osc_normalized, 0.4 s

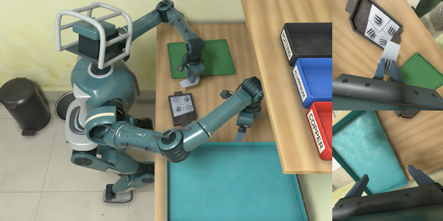R 531 -269 259, 0 0 -100, 35 94 0, 110. L 411 86 118, 0 0 -100, -43 90 0, 16. Base. Camera 210 -811 1183, 5 56 -82, 100 -9 0

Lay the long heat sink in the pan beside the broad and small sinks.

[0.000, 0.000, 0.000, 0.000, 0.000, 0.000, -1.00, -0.165, -0.615, -0.081, 0.001, 0.004, -0.210, 0.99, 0.000, 0.000, 0.000]
